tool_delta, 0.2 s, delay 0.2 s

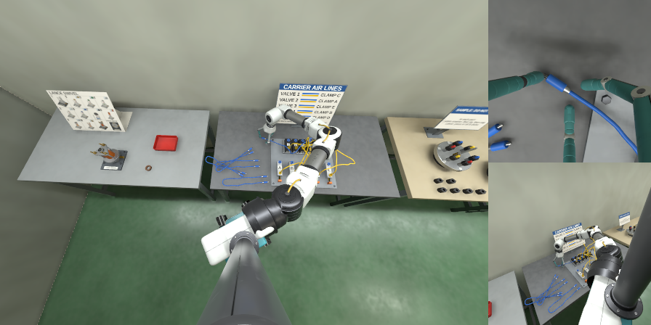R 163 1122 620, -3 100 1, 90 3 -44, 51, tips 0 -47 200, 21 12 199, -21 12 199. Base. Head -28 69. Camera 1139, 0 93 36, 100 0 0

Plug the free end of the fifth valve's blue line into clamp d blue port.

R499499502500500500499t500500499i500500500m501499500 B500500500
